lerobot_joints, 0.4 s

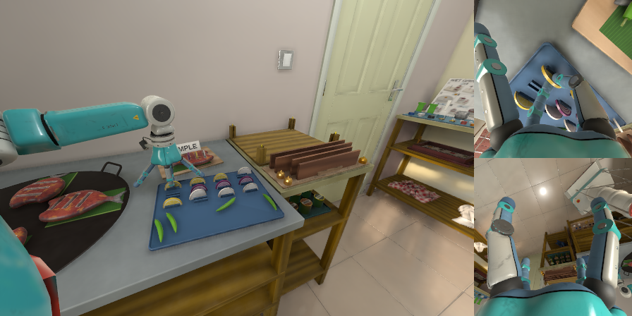R joints 89 101 -56 123 122 -104 -42, 301 -379 424, 0 0 -100, 0 100 0, 126, tips 0 -73 123, 72 0 123, 0 72 123, -72 0 123. L joints 4 54 -7 99 -126 93 70, 355 493 28, 0 0 -100, 54 84 0, 2, tips 0 8 124, 95 0 110, 0 -7 124, -93 0 112. Torso joints 530. Base. Head 40 27. Camera 146 59 334, 68 57 -45, 64 -77 0
{"right_j1.pos": 88.5, "right_j2.pos": 101.5, "right_j3.pos": -55.9, "right_j4.pos": 123.2, "right_j5.pos": 121.7, "right_j6.pos": -104.3, "right_j7.pos": -42.1, "right_grip.pos": 100, "right_thumb_x.pos": 0.0, "right_thumb_y.pos": -72.6, "right_thumb_z.pos": 123.2, "right_index_x.pos": 72.4, "right_index_y.pos": 0.0, "right_index_z.pos": 123.3, "right_middle_x.pos": 0.0, "right_middle_y.pos": 72.4, "right_middle_z.pos": 123.3, "right_ring_x.pos": -72.4, "right_ring_y.pos": 0.0, "right_ring_z.pos": 123.3, "left_j1.pos": 4.0, "left_j2.pos": 53.6, "left_j3.pos": -6.7, "left_j4.pos": 98.7, "left_j5.pos": -126.2, "left_j6.pos": 93.3, "left_j7.pos": 69.5, "left_grip.pos": 1, "left_thumb_x.pos": 0.0, "left_thumb_y.pos": 8.0, "left_thumb_z.pos": 123.5, "left_index_x.pos": 94.8, "left_index_y.pos": 0.0, "left_index_z.pos": 109.8, "left_middle_x.pos": 0.0, "left_middle_y.pos": -7.0, "left_middle_z.pos": 123.9, "left_ring_x.pos": -92.6, "left_ring_y.pos": 0.0, "left_ring_z.pos": 111.7, "t1.pos": 530.3, "forward.pos": 0.0, "left.pos": 0.0, "turn_left.pos": 0.0, "pan.pos": 40.0, "tilt.pos": 27.0}

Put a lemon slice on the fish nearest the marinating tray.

{"right_j1.pos": 88.6, "right_j2.pos": 101.5, "right_j3.pos": -55.9, "right_j4.pos": 123.2, "right_j5.pos": 121.7, "right_j6.pos": -104.3, "right_j7.pos": -42.0, "right_grip.pos": 100, "right_thumb_x.pos": 0.0, "right_thumb_y.pos": -72.5, "right_thumb_z.pos": 123.2, "right_index_x.pos": 72.3, "right_index_y.pos": 0.0, "right_index_z.pos": 123.3, "right_middle_x.pos": 0.0, "right_middle_y.pos": 72.3, "right_middle_z.pos": 123.3, "right_ring_x.pos": -72.3, "right_ring_y.pos": 0.0, "right_ring_z.pos": 123.3, "left_j1.pos": 1.6, "left_j2.pos": 56.9, "left_j3.pos": -2.1, "left_j4.pos": 104.0, "left_j5.pos": -122.6, "left_j6.pos": 97.0, "left_j7.pos": 73.3, "left_grip.pos": 0, "left_thumb_x.pos": 0.0, "left_thumb_y.pos": -1.4, "left_thumb_z.pos": 117.6, "left_index_x.pos": 87.1, "left_index_y.pos": 0.0, "left_index_z.pos": 116.2, "left_middle_x.pos": 0.0, "left_middle_y.pos": 5.5, "left_middle_z.pos": 114.8, "left_ring_x.pos": -86.8, "left_ring_y.pos": 0.0, "left_ring_z.pos": 116.3, "t1.pos": 530.3, "forward.pos": 0.0, "left.pos": 0.0, "turn_left.pos": 0.0, "pan.pos": 40.0, "tilt.pos": 27.0}
